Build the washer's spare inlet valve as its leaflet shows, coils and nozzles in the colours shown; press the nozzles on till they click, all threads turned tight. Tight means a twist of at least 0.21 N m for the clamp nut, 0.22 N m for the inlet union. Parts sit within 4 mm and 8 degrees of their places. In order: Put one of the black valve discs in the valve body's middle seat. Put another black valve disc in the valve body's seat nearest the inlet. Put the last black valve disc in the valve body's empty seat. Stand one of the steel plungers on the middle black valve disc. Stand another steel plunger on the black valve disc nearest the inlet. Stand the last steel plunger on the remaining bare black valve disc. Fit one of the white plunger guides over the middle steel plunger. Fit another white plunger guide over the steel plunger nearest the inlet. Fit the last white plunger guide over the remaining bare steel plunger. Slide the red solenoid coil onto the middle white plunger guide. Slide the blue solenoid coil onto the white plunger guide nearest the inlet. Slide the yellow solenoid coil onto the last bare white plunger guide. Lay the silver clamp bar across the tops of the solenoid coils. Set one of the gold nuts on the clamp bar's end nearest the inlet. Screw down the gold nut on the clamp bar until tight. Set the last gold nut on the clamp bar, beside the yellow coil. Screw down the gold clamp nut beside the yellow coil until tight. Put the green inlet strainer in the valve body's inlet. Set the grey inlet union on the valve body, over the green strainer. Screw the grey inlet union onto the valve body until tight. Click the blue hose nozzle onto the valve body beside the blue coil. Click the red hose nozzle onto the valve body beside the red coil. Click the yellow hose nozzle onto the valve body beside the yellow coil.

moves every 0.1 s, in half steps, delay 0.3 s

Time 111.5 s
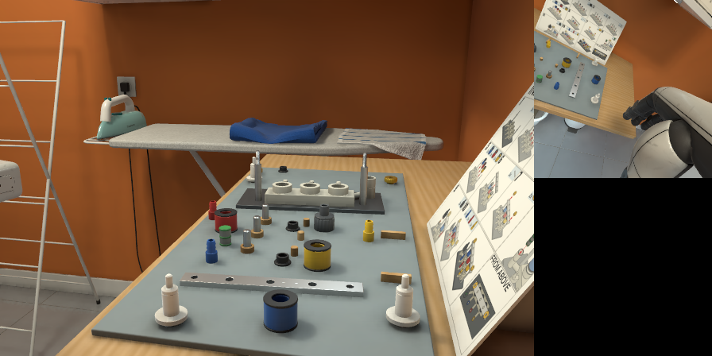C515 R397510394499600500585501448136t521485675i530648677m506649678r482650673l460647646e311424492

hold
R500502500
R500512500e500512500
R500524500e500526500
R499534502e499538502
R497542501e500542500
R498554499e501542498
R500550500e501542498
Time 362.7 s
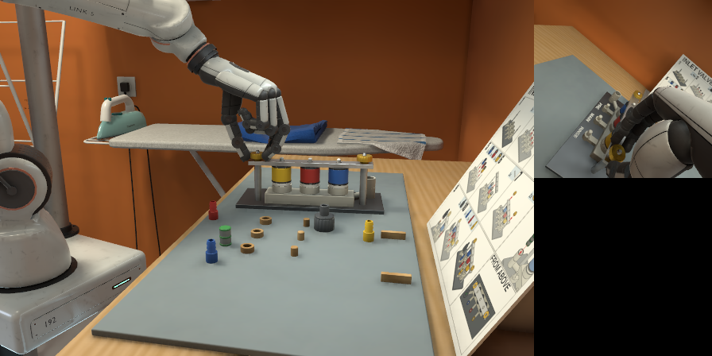C515 R495549487510599499599490488024t521539677i534585678m509583678r486557594l470555584e360471450

R498500499500520500500i497482493r500500496l501501496
R500498500500538500500r500500496
R502498501498548499500t504536487i496481493r500501496l500501497
R502498501498550499500r500501496l500501497
R502498501500550500500
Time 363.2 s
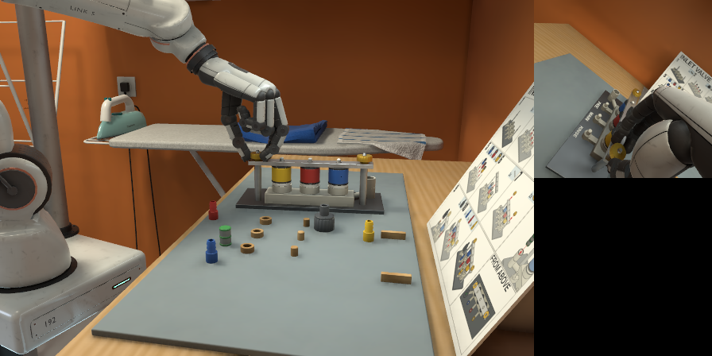C515 R494549487510599499598490482019t521543676i534584678m508582677r486557588l470557579e361471449

R501498498499552502500t510536487i497484494m500483492r499501496l500501497
R501498498499552502500
R503498499499550502500t514535487i496483493r499501497
R503498499499550502500t516535487r500502498l500501499
R504498502499550502500
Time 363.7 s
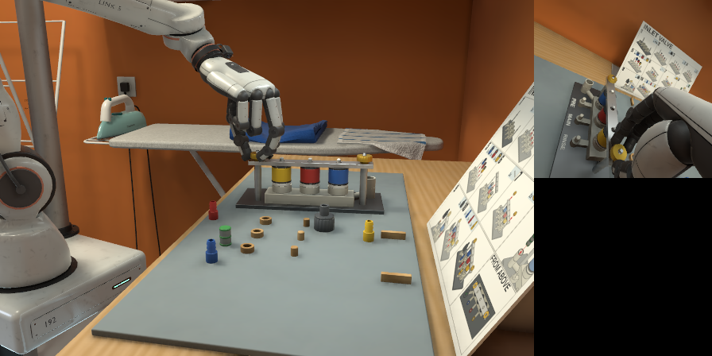C515 R494549487509599494580489440017t514545676i534583677m508583677r486558583l470558574e374467452

R504498502499550502500t518534487i496482493r500502499
R505498503499548502500t520534488m500488495
R505498503499530502500
Rt513532489i496484494m499490495
hold
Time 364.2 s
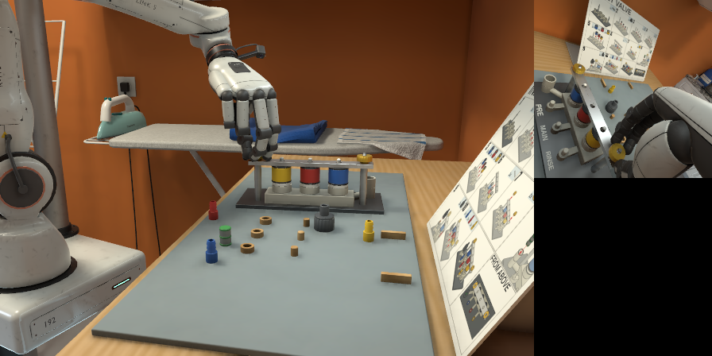C515 R494549487505599491544490411013t511547674i534583677m508579676r486560580l469560572e388466462

hold
Rt509515496i499491497m500495497
Rt502498501i501500500m501500500
Rt502497501i500501500m501501500
Rt503497501i500502500m501501500
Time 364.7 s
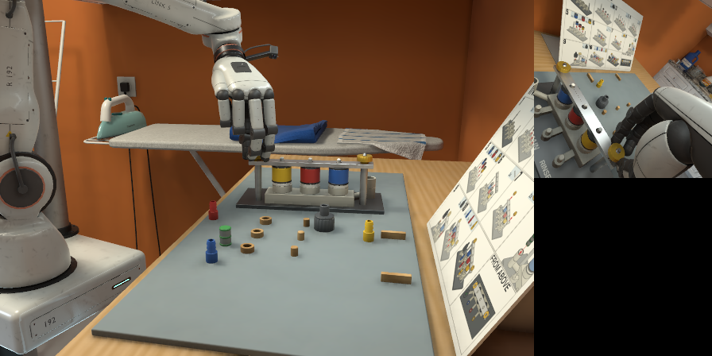C515 R494549487503599490533489406010t508550674i534584678m507577675r486561580l469560572e393466465

Rt503497500i500502500m500501500
Rt503498500i500503500m500501499
Rt508494501i500506500m500510500r500500504l501497503
Rt512494501m501512500r500498505l500498504
Rt514495501i499504500m501512501r500497510l501497508
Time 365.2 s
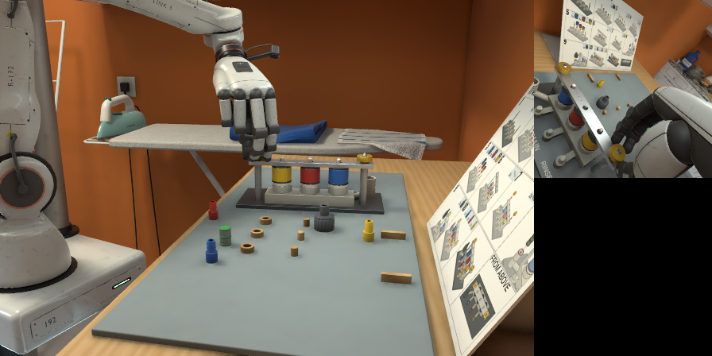C515 R494549487503599490532489406018t508544675i534586678m508582677r486561580l469560572e393466465

Rt512497501m500504501l500500505
Rt503502501m500499501r500500505l501499503
Rt498503501r500500503l501500502
Rr500500503l501500502
Rl500500502
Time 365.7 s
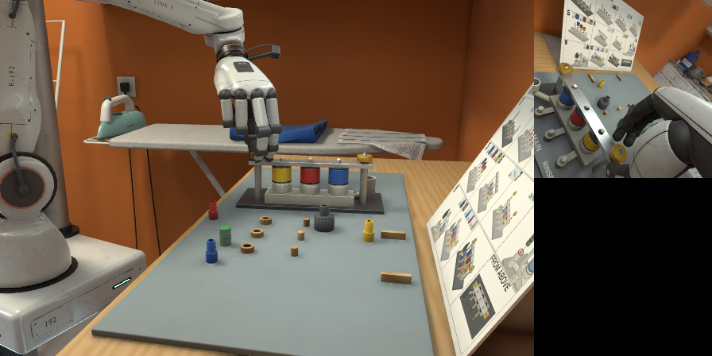C515 R495549487503599490533489406035t524537676i534592678m509595677r486558589l469556580e394466466

Rr500499502l500500503
R499488497
R499470497t499502499
R496454485l501499501
R490448465
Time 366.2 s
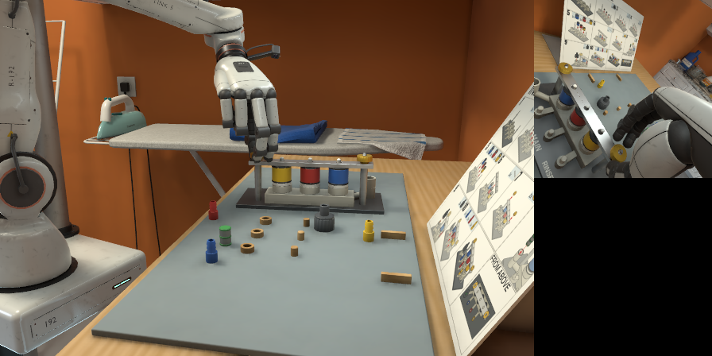C515 R495549487503599490533489406032t522539677i533592678m509593678r486558593l469556583e394466465

R482464439501498503500
R477490417502496505500t500499500
R474514409499496506500
R473524406499498506500
R475528407499498506500
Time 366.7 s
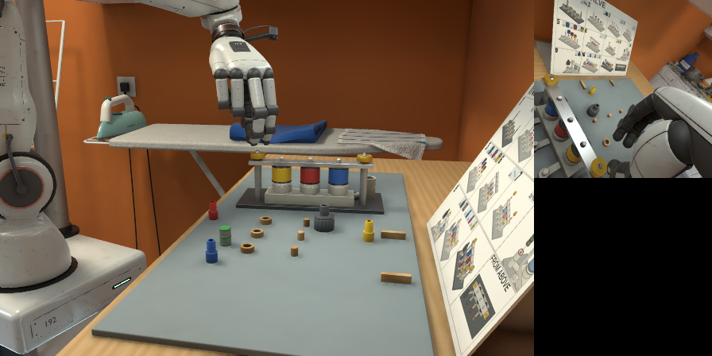C515 R493539480503600490533490406030t521541676i533592678m509593678r486557594l470555585e388466461

R475528407497498505500
R474528409497496505500
R475526411
R477524421497498503500
R480520434497498503500
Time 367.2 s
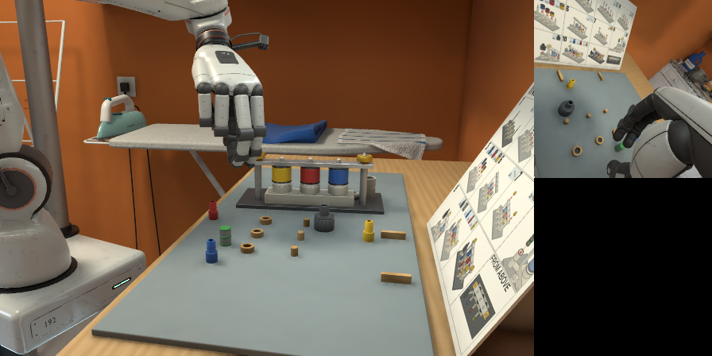C515 R485545455496600492537494407031t521540676i533592678m509593678r486557594l470555585e374467456

R486514449
R489512462497500501500
R493508477
R497504488
hold
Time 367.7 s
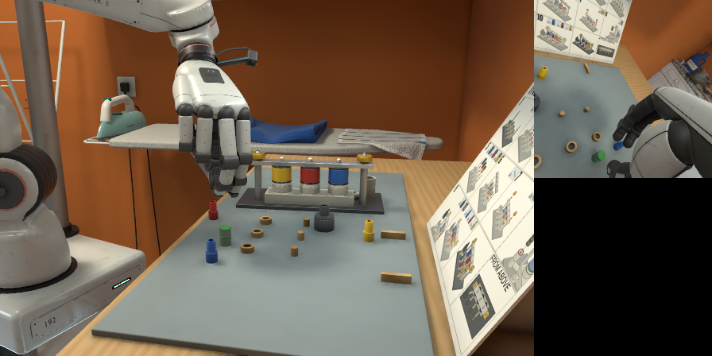C515 R479551436493599492539495408031t521540676i533592678m509593678r486557594l470555585e365469458

hold
hold
R507524503i500501500
R516550508t501507499i500497499m500497499r500501498l500500498
R513562506t500501500i500499500m500498500r500501500l500501500
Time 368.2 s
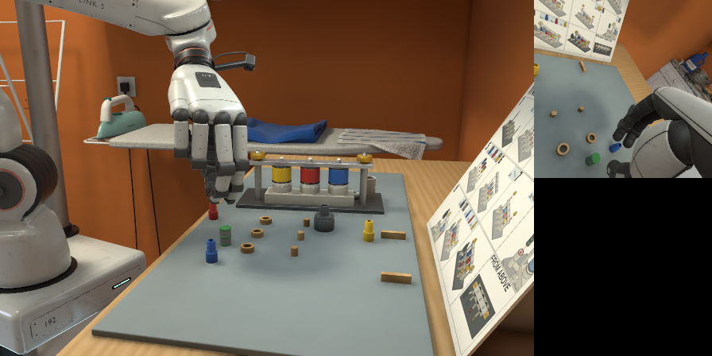C515 R479552433493599491539495408031t521540676i533592678m509593678r486557594l470555585e364469458

R506556501t501506499i500497500m500497499r500500499l500500499
R500544500t501515496i499493499m499493498r500500497l500501497
R498530499t500500501i500501500m500499500r500500501l500500501
R498516499t500506499i500497499m500496499r500500499l501500499
Rt499489503i501504501m501505502r500500503l500500502
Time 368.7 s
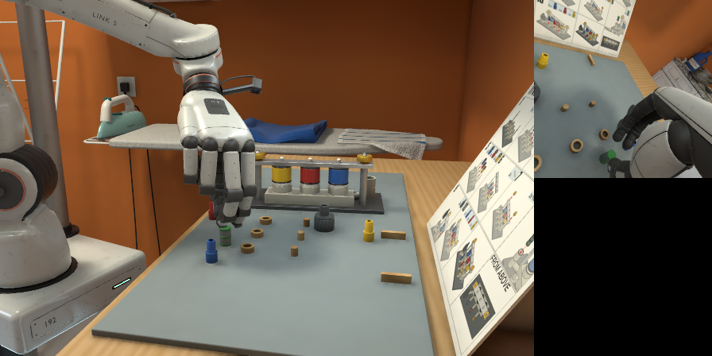C515 R481564434492599491539495408026t522543676i533591678m509590677r486557593l470556584e371467459

Rl500500501
Rt499493501
hold
Rt500504500i500498500m500497500
Rt500505500i500496500m500495500
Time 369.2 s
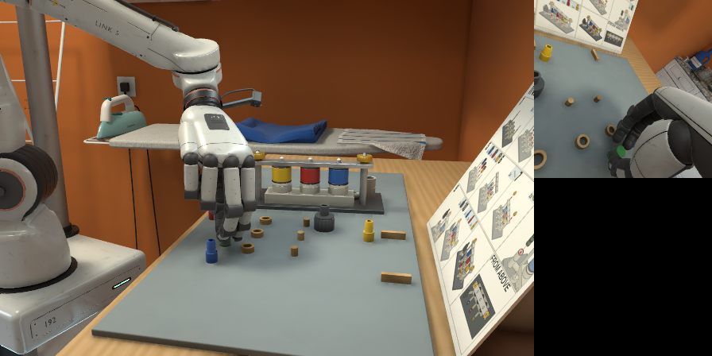C515 R481568434493599491539495408024t521544676i534590678m509590677r486557593l469556584e372467459

Ri500496500
Rt500504500i500496500m500495500
Rt500503500i500496500m500495500
Rt500503500i500496500m500495500
Rt500499500i500495500m499500500
Ri500495500
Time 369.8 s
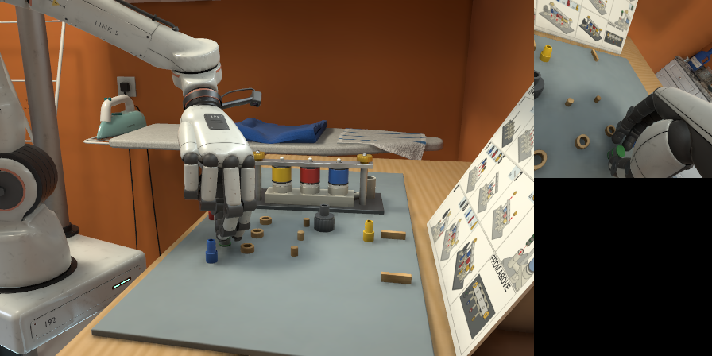C515 R481568434493599491539495408017t521547676i534586678m509586678r486557594l469556584e372467459

Ri500495500
Ri500495500
Rt500502500i500499500m500499500
Rt501507499i499499499m500497499r500500498l501500498
R500496500t501506499r500500496l501501496
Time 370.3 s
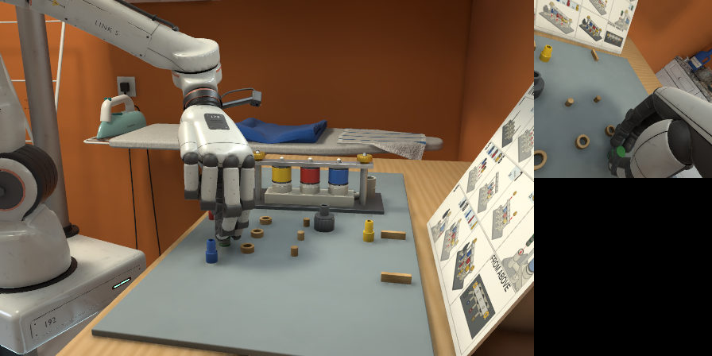C515 R481568434493599491539495408014t521547677i534579678m508584678r486557594l469556584e372467459

R504480502500496500500t500506499i499498499m500497499r500500496
R510462507500492500500i499497499m500496499r500500496l501501496
R530452525500484500500t500506498i499496499r500500496l500501497
R552450544500474500500t500507498r500500496l500501497
R568456558500466500500m500496498r499501496l500501497
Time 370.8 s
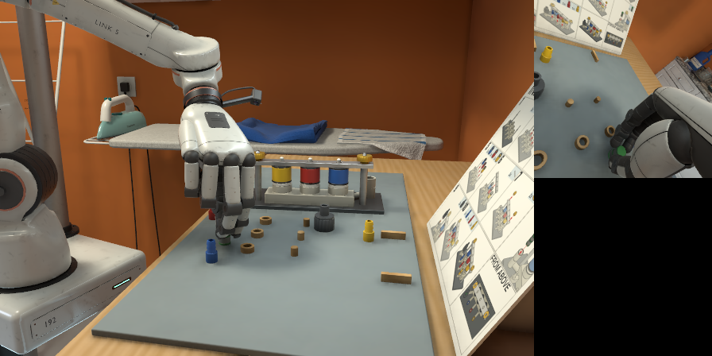C515 R482567434493599491540494409011t522549677i534579678m508583678r486557590l470557581e372467459

R575464561502460501500t500508498i500496499r499501496l500501497
R578468565502454501500t500509498m500495498r500501496l500501497
R580468565501452498500t500510497r500501496l500501497
R580468565502450496500i499496498m500494498l500501497
R578468565503450497500r499502498
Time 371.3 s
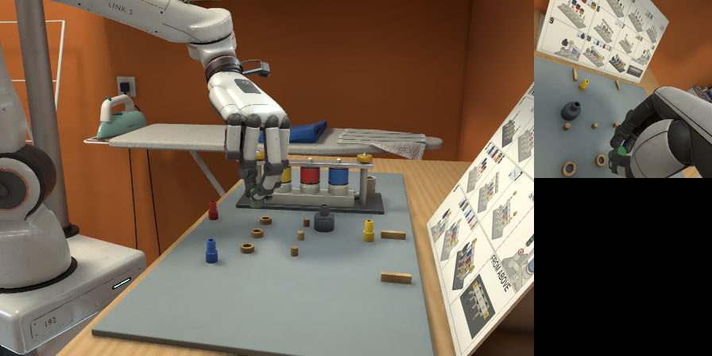C515 R496555446494599489562495422010t521549677i533578678m509582678r486558584l469558576e376467458

R578468565503448497500
R580468565503448497500
R579468563504450495500i499496499r500502499
R583468564504452495500
R581470564503454497500
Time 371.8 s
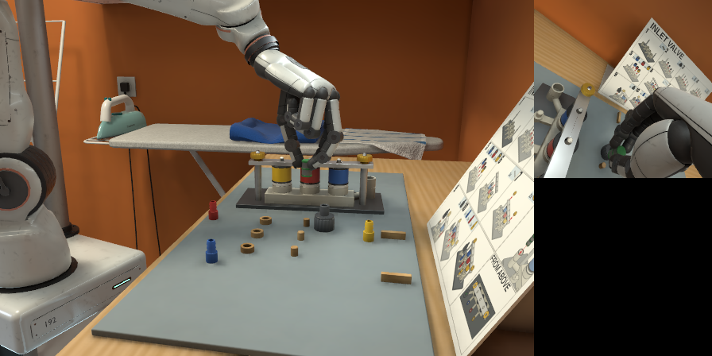C515 R519547464499599487591496459009t522550676i534577677m509582678r486560580l469560572e387466460

R580476565503456497500
R575496561504462495500
R567518551504470495500
R543544531504480495500
R515558511503490497500
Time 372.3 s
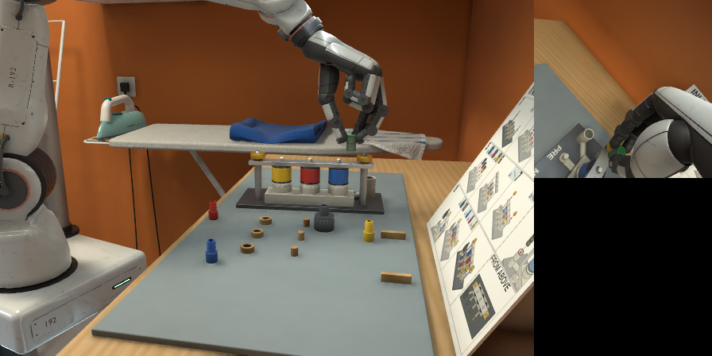C515 R542539482503599488600497502009t522550676i534577678m509582678r486561579l469560572e405468464

R498554499
R497540497502500496500
R499520497
hold
hold
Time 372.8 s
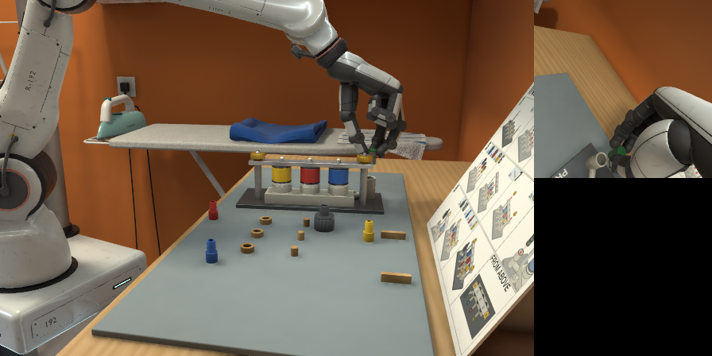C515 R552550490506599490598496518009t522550676i534577678m509582678r486561579l469560572e415471466

R496498498
hold
R496502500503500499500
R494506504
R492508503503500499500
R494508504503500499500
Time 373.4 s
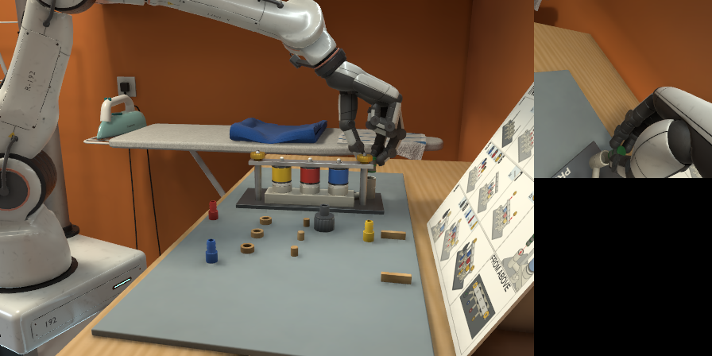C515 R552553489507599490598495518009t522550676i534577678m509582678r486561579l469560572e415471466

R496512500
R497518501
R498520499
R496518498
R496510498
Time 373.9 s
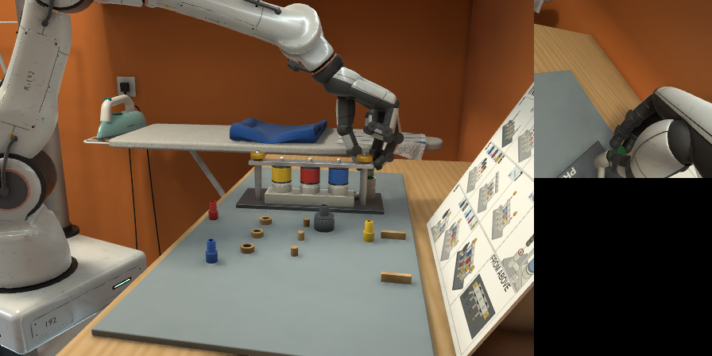C515 R551556490507599492598494518009t522550676i534577678m509582678r486561579l469560572e415471466

hold
hold
hold
hold
hold
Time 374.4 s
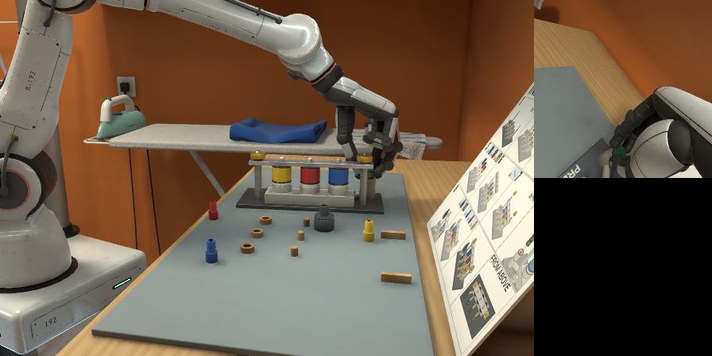C515 R551560490508599492598494518009t522550676i534577678m509582678r486561579l469560572e415471466

R496496500
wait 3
Rt500505499i500498500m500497499
Rt501500500i500500501m500499500
Rt500499500i500501500m500501500
Rt500498500i500502499m500502500
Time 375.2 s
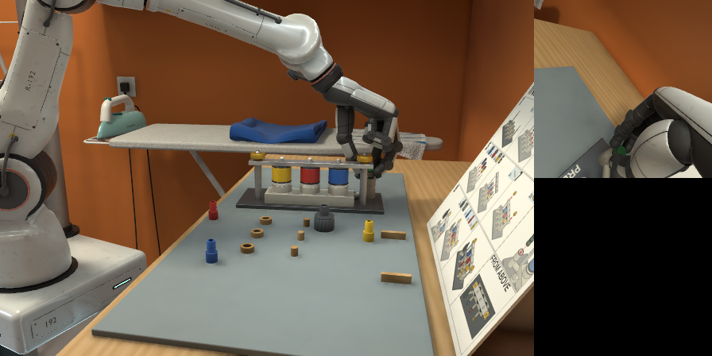C515 R551560491508599492598494518009t521550676i534577678m509583678r486561579l469560572e415471466

Rt500498500i500502499m500502500
Rt500497500i500503500m500503500
R498498499i500503500m500503499
Rt500499500i500504500r500499502l500499502
Ri500505500m500501500r500500504l500500504
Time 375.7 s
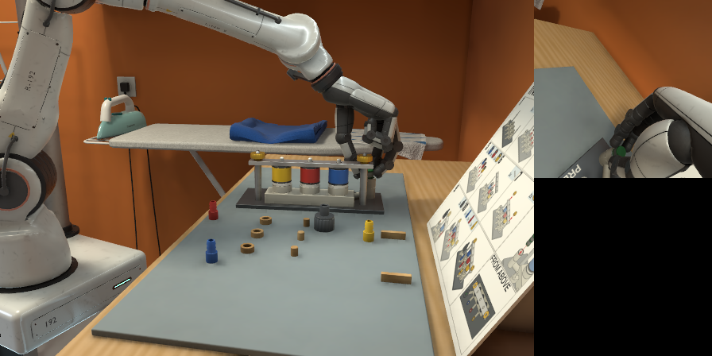C515 R550560491507599492598494518014t522547677i534580678m509585679r486561579l469560572e415471466

Rr500499506l501497507
Ri499503500m500499500r500499504l502496506
Rr500496506l501497506
Rr500497505l501499505
Rr500498506
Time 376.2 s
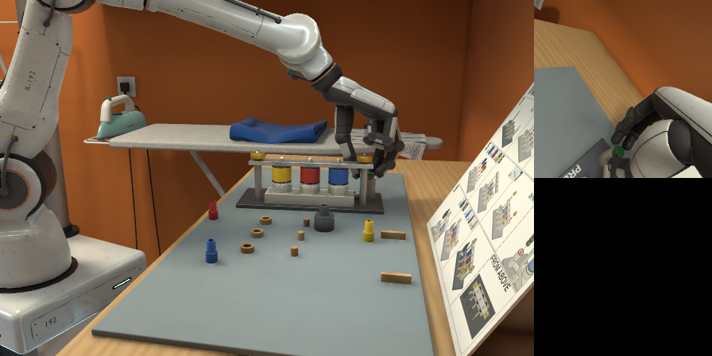C515 R550560491507599492598494518020t522546677i534585678m509588678r486561584l469559576e415471466

Rr500500503l501500503
R498486499t500495500i500506500m500506500r500500503
R498466499t500489500i500512500m500511500
R495440496t500488500i500512500m500512500
R490420489500498500500
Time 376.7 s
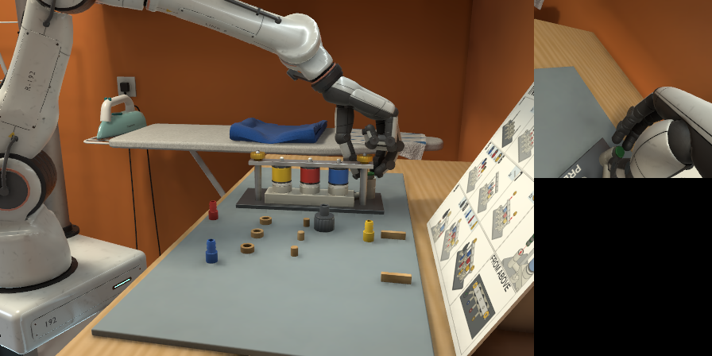C515 R550560491507599492598494518020t522546677i533587678m509587678r486557592l470555584e415471466

R479422468499496502500
R461446440498492504500
R450472418500490504500
R444490411500490504500
R445502409498488504500
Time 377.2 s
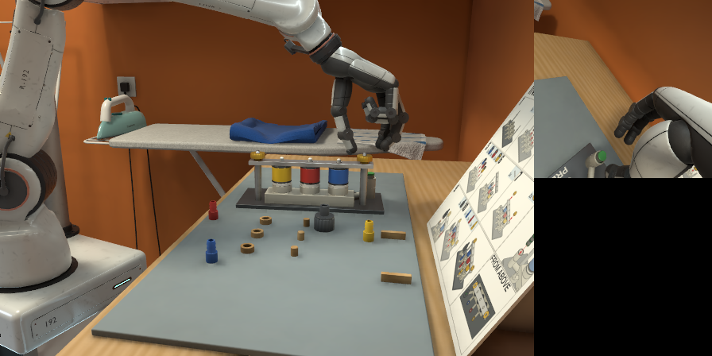C515 R549544488508599492598494519045t522533677i533600678m509600678r486557593l470555585e410469464

R444506406496488505500
R445512409497490505500
R447520414497490505500
R456534427498492504500
R469546448498494504500
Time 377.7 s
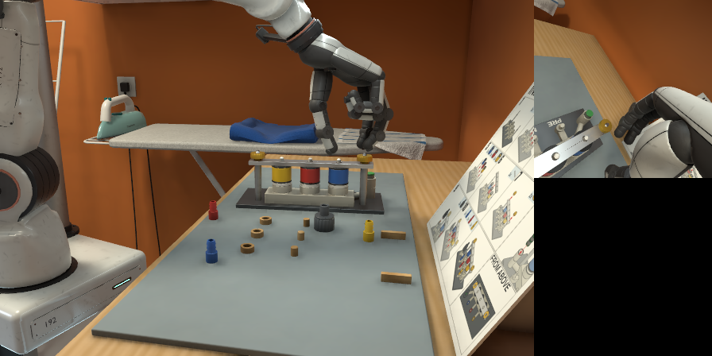C515 R534541464506599491596497529046t522533677i533600678m509600678r486557593l470555585e397467460

R482548472
R491542487
R497528497
R498512499497500501500
hold
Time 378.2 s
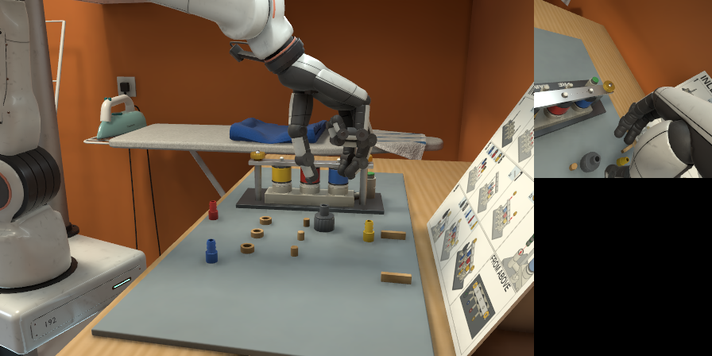C515 R524551448505600491593499536046t522533677i533600678m509600678r486557593l470555585e393466459

R498498499500500500500
hold
hold
R496524509
R493550515
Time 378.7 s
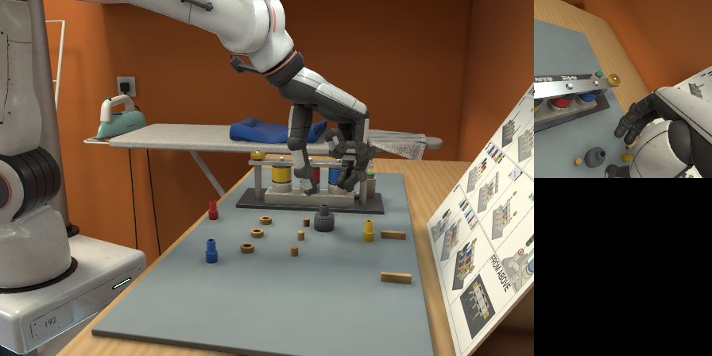C515 R524554448504599490593500536046t522533677i533600678m509600678r486557593l470555585e394466459

R494562513
R497556505
R498544499
R496532498
R496514498
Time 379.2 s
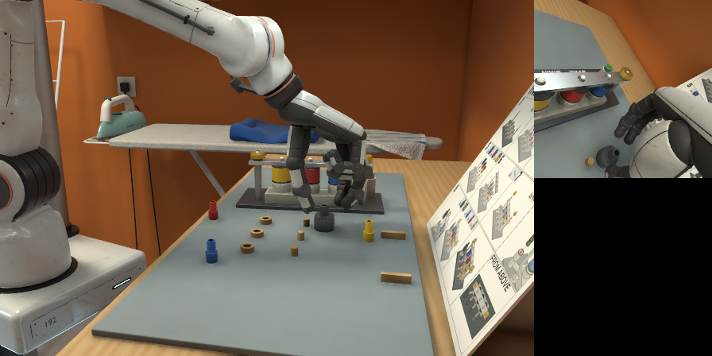C515 R524565450503599490593500536046t522533677i533600678m509600678r486557593l470555585e396467458

R498504499
R498498499
hold
Rt500504500i500499500m500497500
Rt500506500i500496500m500495500
hold
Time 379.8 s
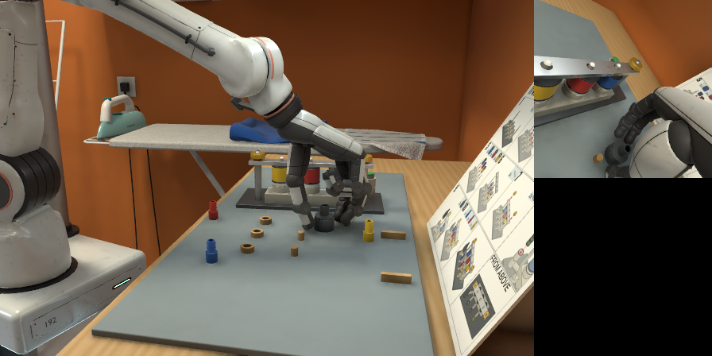C515 R524571450504599490593500536046t522533677i533600678m509600678r486557593l470555585e398467458

Rt500505500i500496500m500495500
Rt500504500i500496500m500495500
Rt500504500m500495500
Rt499500500i500496500m500499500
Ri500496501
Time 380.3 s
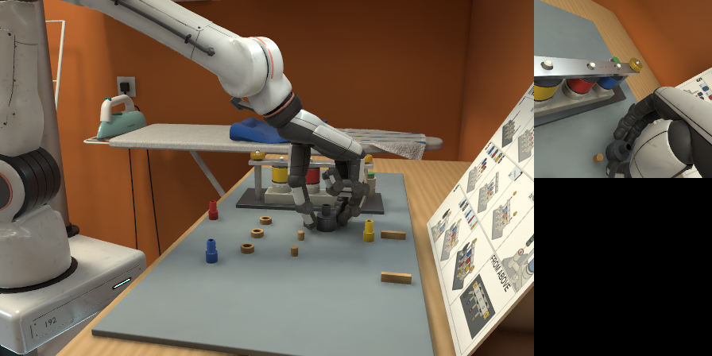C515 R523571450504599490593500536034t522540677i533595678m509594678r486557593l470555585e398467458

Rt500503499i500501500m500498499
Rt501508498i500500499m500496499r500501498l500500498
R498496499t501509498i500499499r500500496l501500496
R498480499r500500496
R498458499m500496499r500500496l501501496
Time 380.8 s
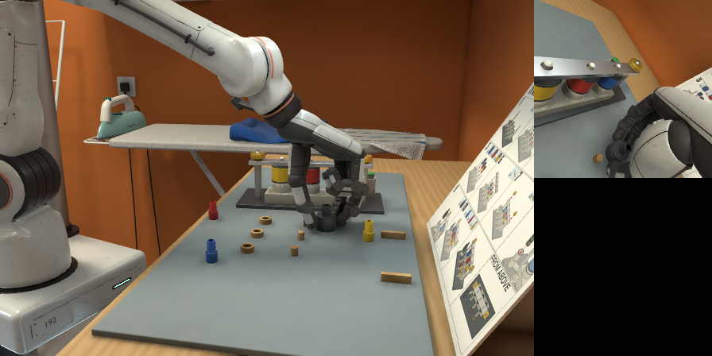C515 R524571450504599490593500536031t521540677i533593678m509592678r486557593l470555585e398467458

R498434499i499497499m500495498r500500496l501501496
R501416503r500501496
R512412521500504500500t500508498i499496499r500501496l500501497
R528420544499506502500t501509498m500495498r500501496l500501497
R541438563499508502500r499501496l500501497
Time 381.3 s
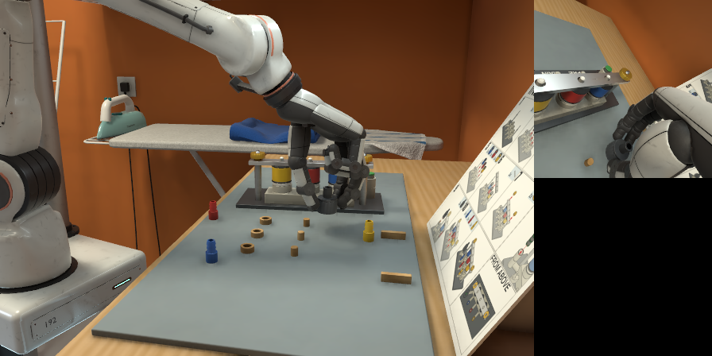C515 R524560450504599490593500536029t522542676i533593678m509592678r486557587l470556579e395466459

R551452576500510500500r499501497l500501497
R555466582500512500500t500509498r499501497
R555472582501512498500r500502498l500501498
R556476583501510498500
R554482580501510498500
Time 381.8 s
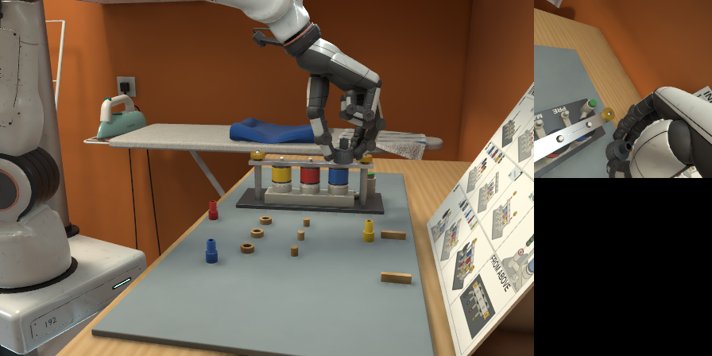C515 R536542467502599489596501527029t522542676i533593678m509591678r486558581l469558574e401467460

R551504576501508498500r499502499l500501499
R541528563501506498500
R523548537502504496500
R506556511
R499548497
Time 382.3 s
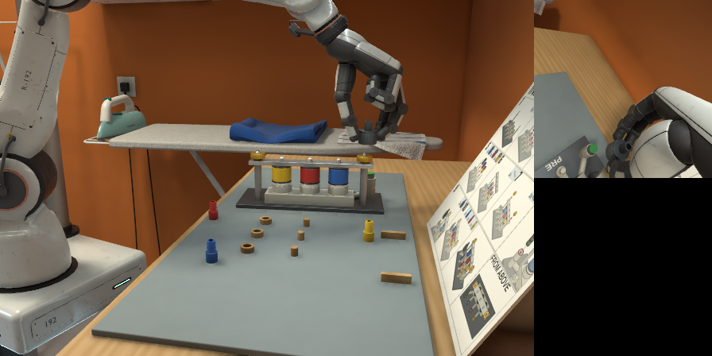C515 R549541487501599489598501519029t522542676i533593678m509591678r486561579l469559572e414470465

R497538497
R497520497
hold
hold
hold
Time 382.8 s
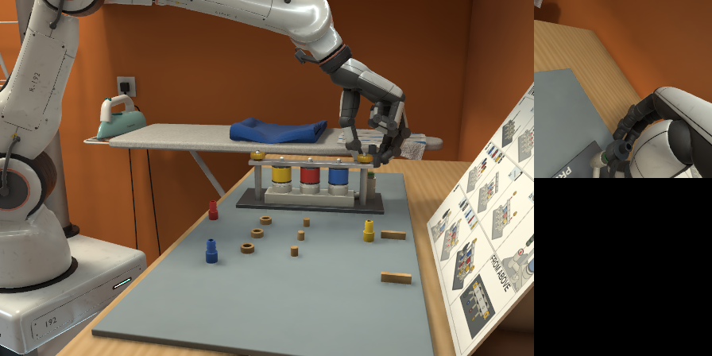C515 R552553490502599489598500518029t522542676i533593678m509591678r485561579l468560572e418472467

R494504499
R492512498
R493518497
R496520498
R498520499
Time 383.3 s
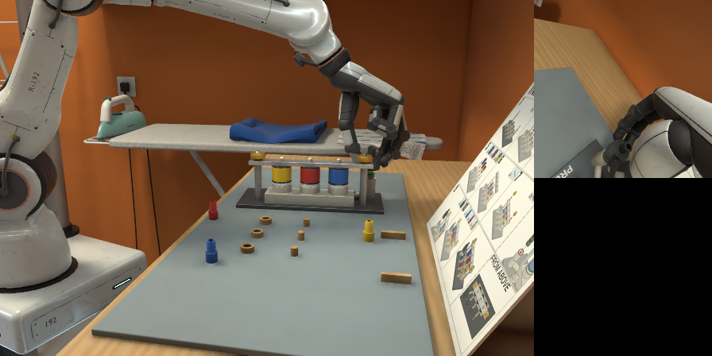C515 R551554490502599490598500518029t522542676i533593678m509591678r485561579l468560572e418472466

R498518499
R496510498
hold
R498500499
hold
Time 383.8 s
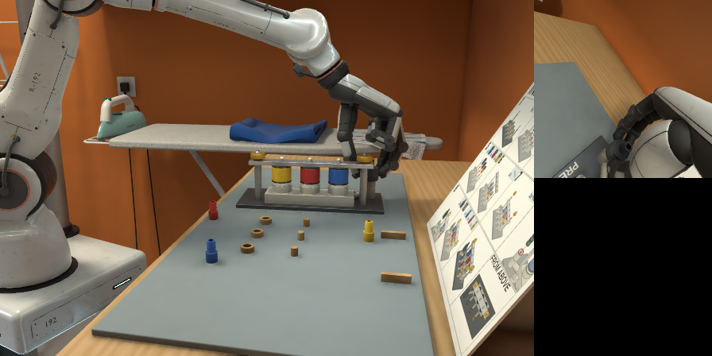C515 R551560490502599490598500518029t522542676i533593678m509591678r485561579l468560572e418472466

R498500499500504500500t500511497i500495498m499494498
R498500499500522500500t500513497i500494498m499493498
R497500501501540503500t500514497
R497498501500536500500t501514497i499494499
R498498499498518499500t503513497
hold
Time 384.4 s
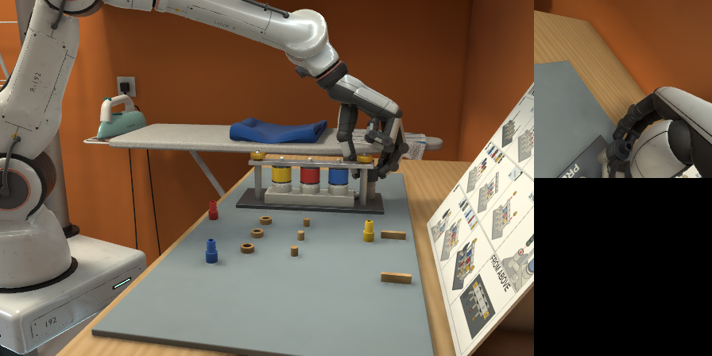C515 R551560490501599490600500507028t521543676i534592677m508591678r485561579l468560572e418472467

R498498499
R498498499500500500500
Rt501506499i499497499m500497499
Rt500499500i500501500m500501500
hold
Rt500499500i500502500m500502500
Rt500499500
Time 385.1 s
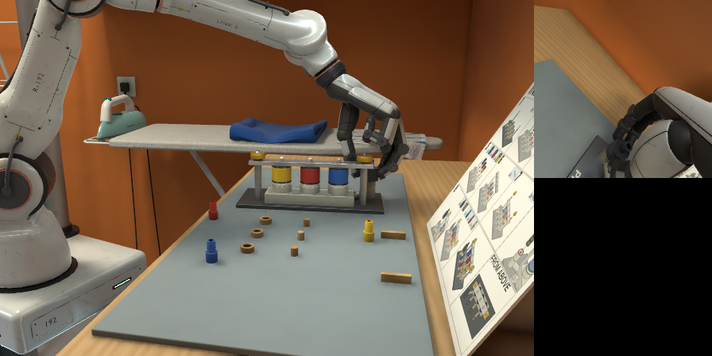C515 R551560490499599490600500495029t521542677i534593678m508592678r485561579l468560572e419473469

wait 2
R498496499i500498500
R496484498
R496472498
R498466499r501500500l499500500
R498472499
R497484501t500499500r501499502l500499502
Ri500501500r500497509l502496505
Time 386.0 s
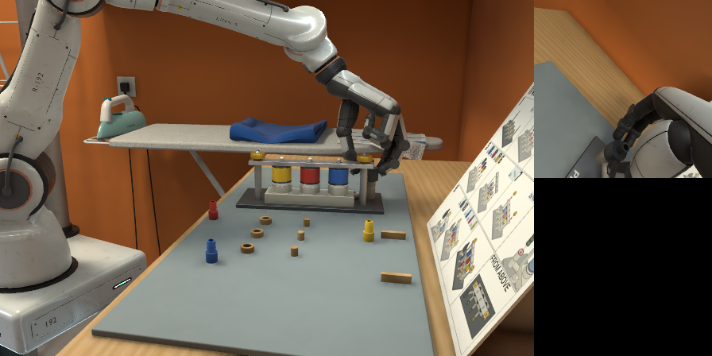C515 R551557490500599490600500495032t521540677i534594678m508594678r485561579l468560572e418472468

R498498499t501499500m501501500r499499507l502497509
Rr499499504l501499505
Rr500497505l501500502
Rr500497505l501500502
R498500499498488499500t500505500i500496500m500495500r500499507l501499505
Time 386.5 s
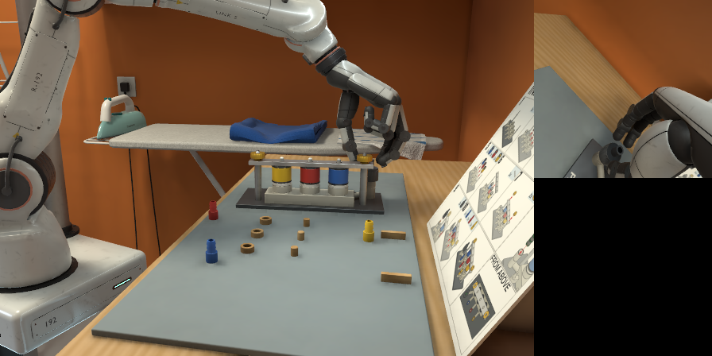C515 R551553490500599490600500495033t521539677i534594678m509594678r486559587l469556579e418472468

R500502500494468499500
R499502502492454498500i500496500m500495500
R499498502492448498500t500503499i500499500m500498499r500500499
R496496500493448497500t501509497i499496499m500496498r500500496l501500498
R496498500494446495500t499500500i500499500m500499500r500500499l501500501
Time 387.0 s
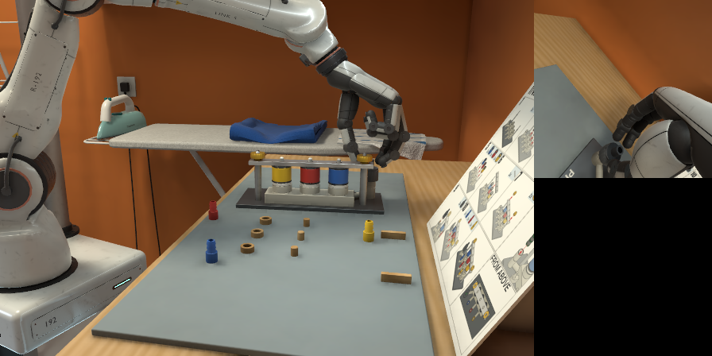C515 R551554490501599487600500506027t522543677i534591678m509591678r486557594l470556583e418472468

R496498498495460496500t499498501m500501501r500500501
R498496499499482497500t499495502m500502501
hold
hold
hold
